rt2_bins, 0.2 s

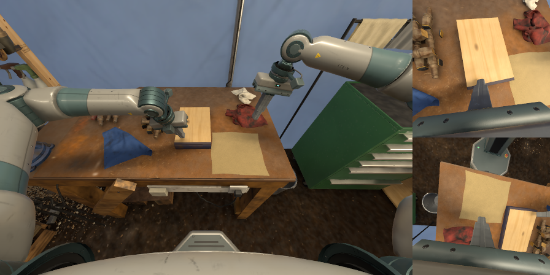R 582 -206 241, -1 18 -98, -1 98 18, 0. L 559 111 145, 32 -17 -93, -4 -98 17, 0. Base. Head 0 50. Camera 133 0 639, 64 0 -77, 0 -100 0

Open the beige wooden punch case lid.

0 143 149 111 140 127 128 255 144 139 130 115 141 125 255 128 128 128 128 128
